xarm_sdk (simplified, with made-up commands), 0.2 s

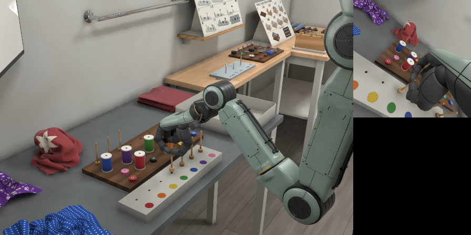R 511 191 96, 9 3 -100, 89 45 9, 0, tips 21 46 128, 27 64 131, 8 53 77, -14 51 69. Base. Camera -435 684 701, 80 -43 -41, -47 -88 1
arm.set_servo_cartesian([511.4, 190.5, 95.8, 174.9, 0.7, 117.0])
arm.set_gripper_position(0)
arm.move_thumb(21.3, 46.1, 127.7)
arm.move_index(27.2, 64.0, 130.7)
arm.move_middle(8.3, 53.5, 76.7)
arm.move_ring(-13.7, 51.2, 68.6)
base.move(0.0, 0.0, 0.0)

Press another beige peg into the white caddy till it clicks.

arm.set_servo_cartesian([511.6, 190.1, 89.6, 175.0, 0.7, 117.0])
arm.move_thumb(26.2, 67.7, 114.8)
arm.move_index(29.5, 43.3, 115.6)
arm.move_middle(8.2, 53.6, 76.4)
arm.move_ring(-13.7, 51.5, 67.9)
base.move(0.1, 0.0, 0.0)
